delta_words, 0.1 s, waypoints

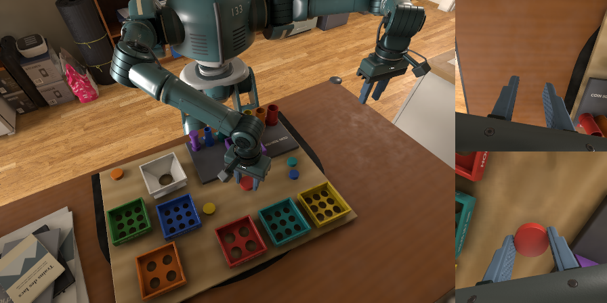R 23 626 397, 0 100 1, -88 0 47, 42. L 375 487 580, 1 100 0, -95 1 -30, 33. Base. Camera 683, -4 77 63, 100 5 0

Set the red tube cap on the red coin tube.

R right 26 up 28 away 67 tipnear 1 close 9 L left 1 B501500500
